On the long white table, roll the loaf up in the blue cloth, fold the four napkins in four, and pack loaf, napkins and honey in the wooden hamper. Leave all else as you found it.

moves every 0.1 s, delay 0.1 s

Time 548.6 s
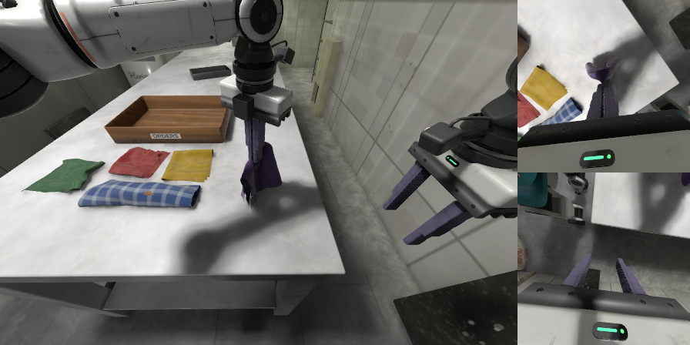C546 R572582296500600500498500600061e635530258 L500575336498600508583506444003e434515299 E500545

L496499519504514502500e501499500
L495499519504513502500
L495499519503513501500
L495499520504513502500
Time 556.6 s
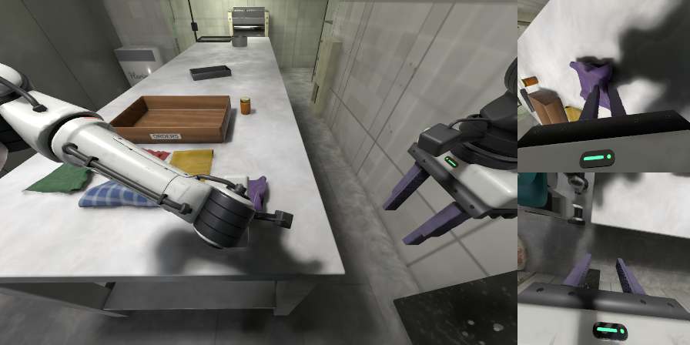C546 R572583296500600500498500600061e635530258 L492607322498580560501560420020e425527301 E500545

hold
hold
L500491493499500499500
L499482487
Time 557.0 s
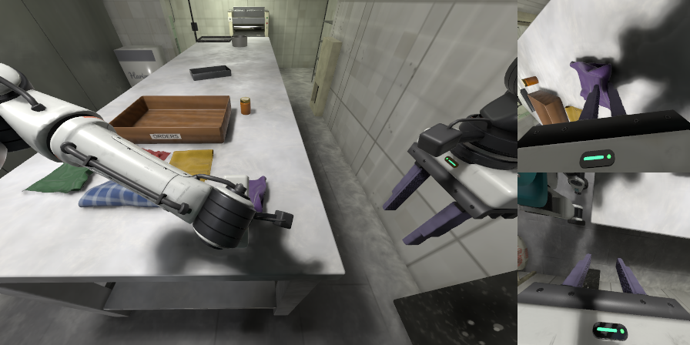C546 R572583296500600500498500600061e635530258 L492606322498580560501560420020e425527301 E500545

L496479488495501500500
L493479494490500500503
L491478498487500500500
L490479500485500500505
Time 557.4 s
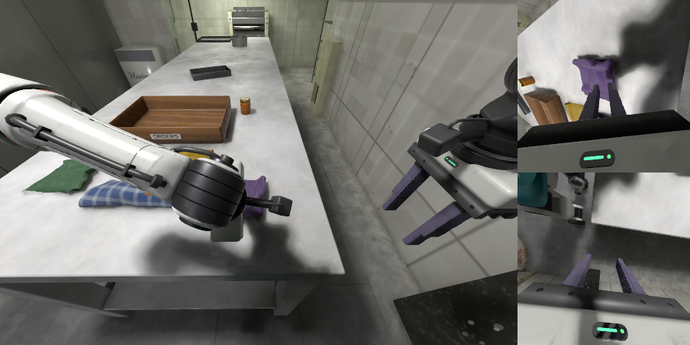C546 R572583296500600500498500600061e635530258 L490597318499586552501552414020e420522298 E500545

L486481501485500500500
L483484501485500500508
L479487501487500500500
L477489502488500500500
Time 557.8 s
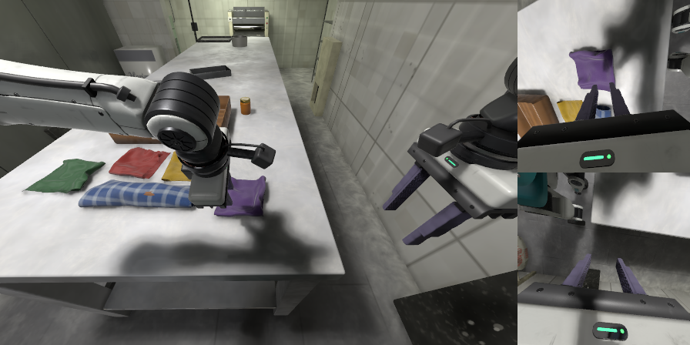C546 R572583296500600500498500600061e635530258 L483589318500595531501531405028e410519293 E500545

L476490502488500500500e482501489
L478491502489500500500e485500490
L486495501493500500500
L495498500497500500503
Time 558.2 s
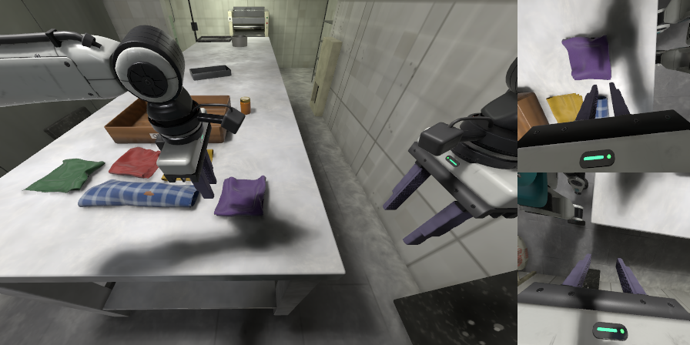C546 R572582296500600500498500600061e635530258 L473584318501599515501515401028e401519288 E500545

L500500500500499501500
hold
hold
hold
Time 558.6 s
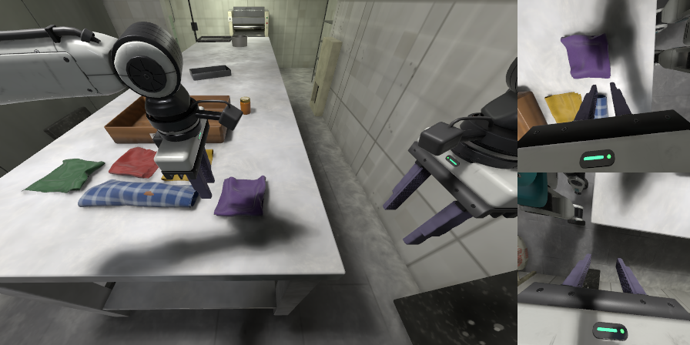C546 R572582296500600500498500600061e635530258 L473584318500599514502514401031e401519288 E500545

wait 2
B500500498
B500500494
B500500488
B500500481
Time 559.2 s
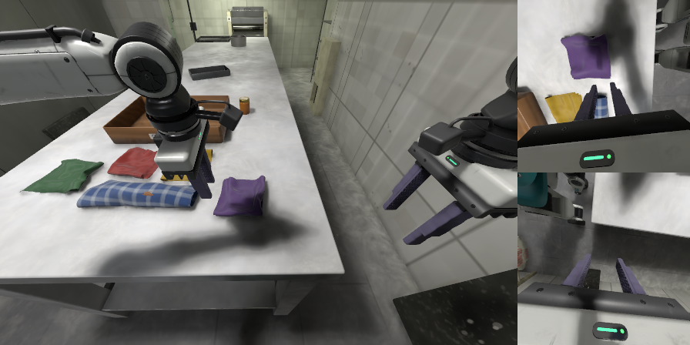C546 R572582296500600500498500600061e635530258 L473584318500599514502514401031e401519288 E500545

B500500473
B500500467
L501500500 B500500461
R501500499 B500500455
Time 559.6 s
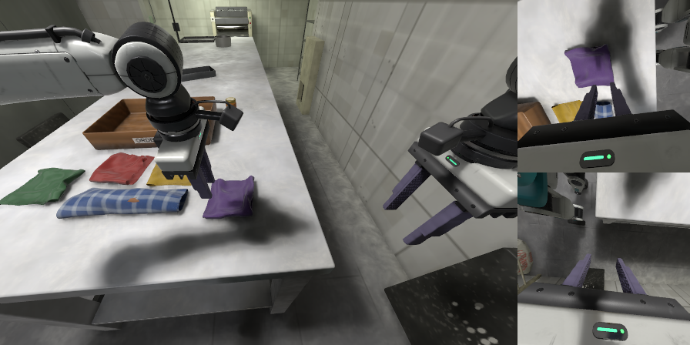C546 R572582296500600500498500600061e635530258 L473584318500599514502514401031e401519288 E500545

B500500450
L500500500500501500500 B500500445
L500500500 B500500440
B500500435
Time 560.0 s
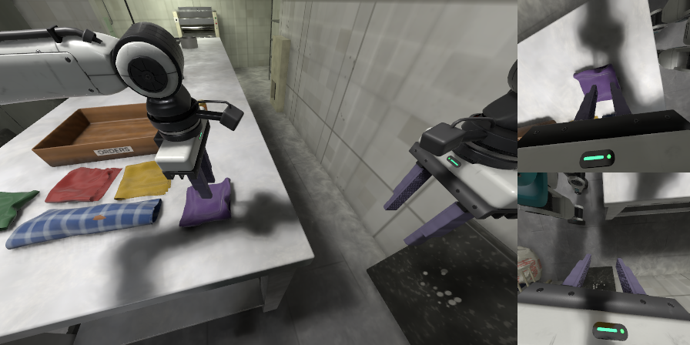C546 R572582296500600500498500600061e635530257 L473584318500599514501514401031e401519288 E500545

L501500500 B500500431
B500500427
B500500424
B500500422
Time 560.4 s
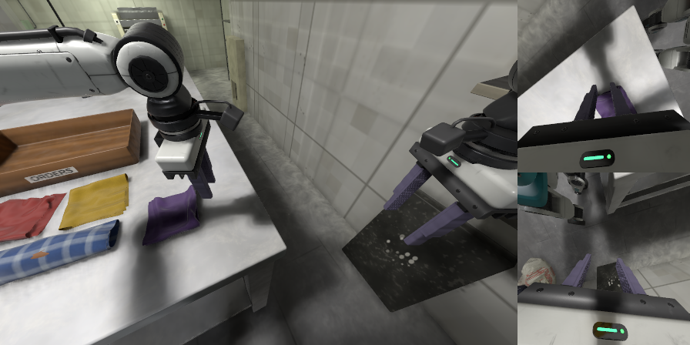C546 R572582296500600500498500600061e635530257 L473584318500599514501514401031e401519288 E500545

B500500420
B500500418
B500500417
B500500417
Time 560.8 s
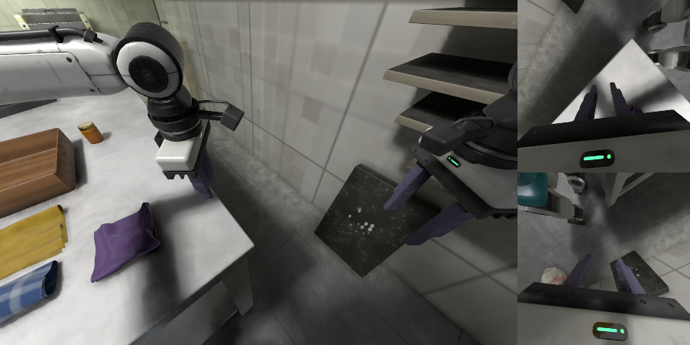C546 R572582296500600500498500600061e635530257 L473584318500599513501513401031e401519288 E500545

B500500417
B500500418
B500500419
B500500420
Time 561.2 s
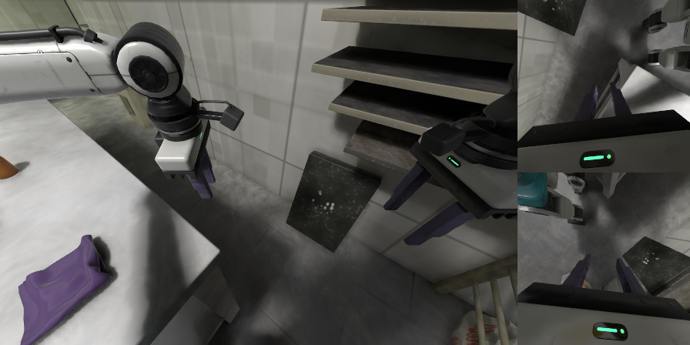C546 R572582296500600500498500600061e635530257 L473584318500599513501513401031e401519288 E500545

B500500422
B500500425
B500500429
B500500433
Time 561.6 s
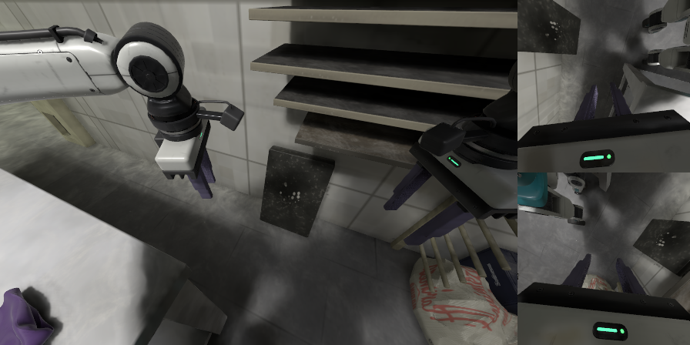C546 R572582296500600500498500600061e635530257 L473584318500599513501513401031e401519288 E500545

B500500437
B500500441
B500500446
B500500452
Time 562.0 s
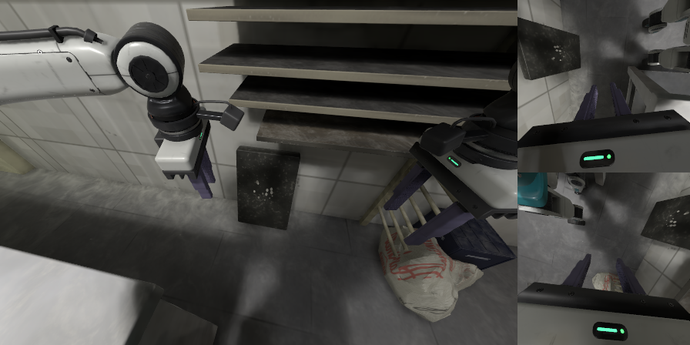C546 R572582296500600500498500600061e635530257 L473584318500599513501513401031e401519288 E500545

L499500500 B500500458
B500500463
B500500469
B500500476
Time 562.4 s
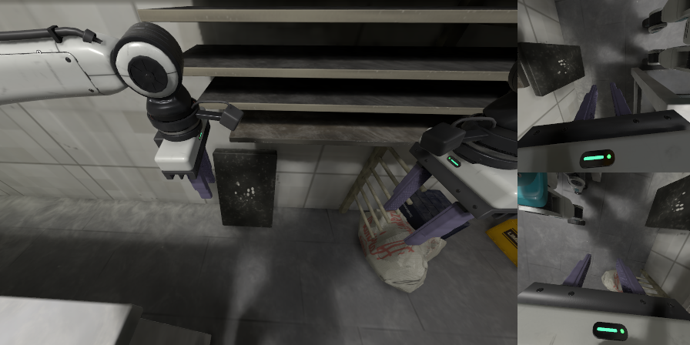C546 R572582296500600500498500600061e635530257 L473584318500599514501514401031e401519288 E500545

R499500501 B500500483
L499500500 B500500489
B499500495
B492500499
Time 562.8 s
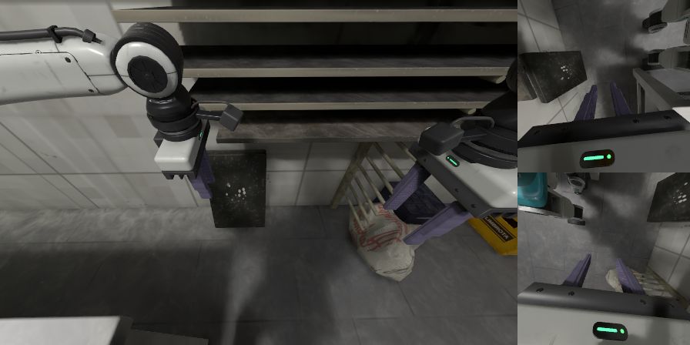C546 R572582296500600500498500600061e635530258 L473584318500599514501514401031e401519288 E500545

B479500501
B464500500
B452500499
B445500499
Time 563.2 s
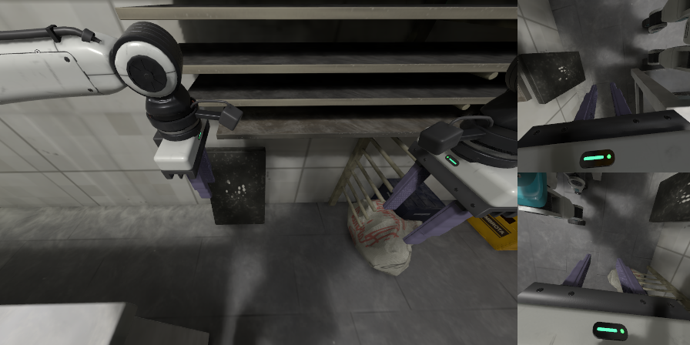C546 R572583296500600500498500600061e635530257 L473584318500599513501513401031e401519287 E500545

L500500499500499500500 B443500499
L500500500 B446500499
B454500500
B466500500
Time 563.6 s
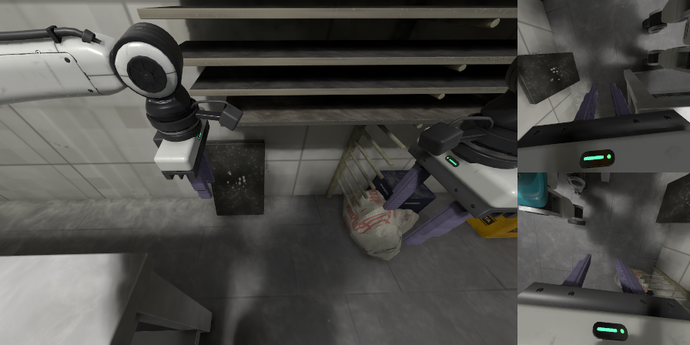C545 R572582296500600500498500600061e635530258 L473584318500599514502514401031e401520288 E500545

B481500500
hold
B500500500
hold
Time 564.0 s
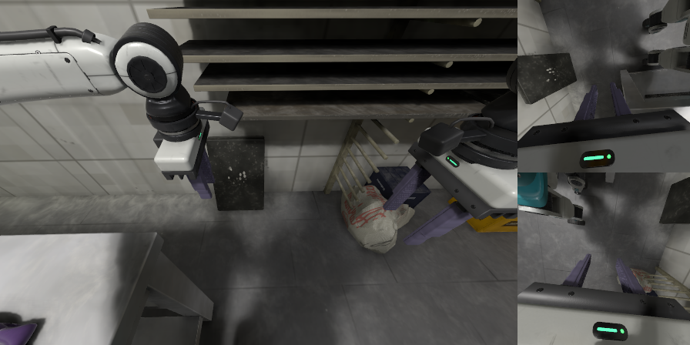C545 R572582296500600501498499600061e635530258 L473584318500599514502514401031e401520288 E500545

B498500500
B496500500
B494500500
B494500500
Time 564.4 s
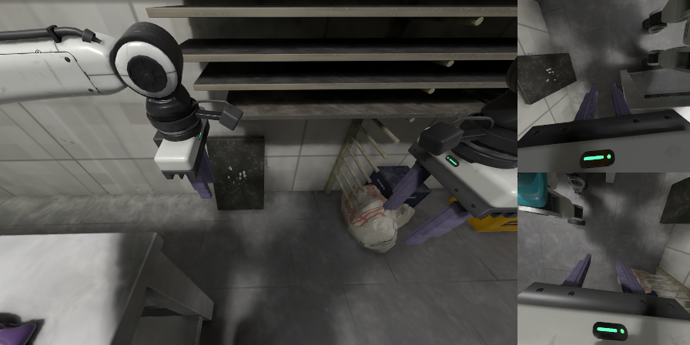C546 R572582296500600500498500600061e635530258 L473584318500599513502513401031e401520288 E500545

B494500500
B493500500
B492500500
B492500500
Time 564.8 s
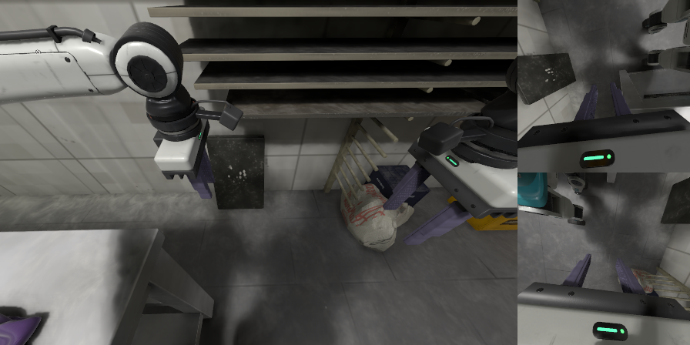C546 R572582296500600500498500600061e635530258 L473584318500599513502513401031e401520288 E500545

B492500500
B491500500
B490500500
B490500499
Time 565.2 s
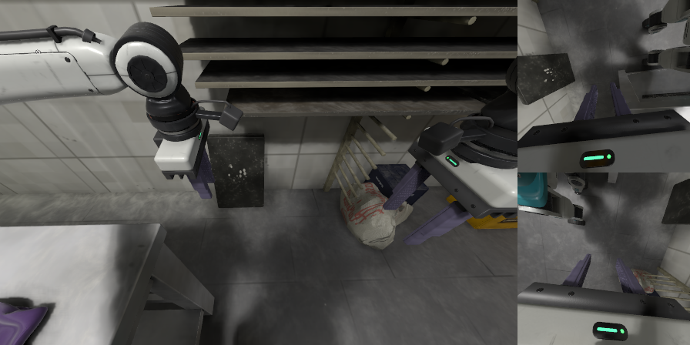C546 R572583296500600500498500600061e635530258 L473584318500599513502513401031e401519288 E500545

B490500499
B490500500
B489500500
B489500500
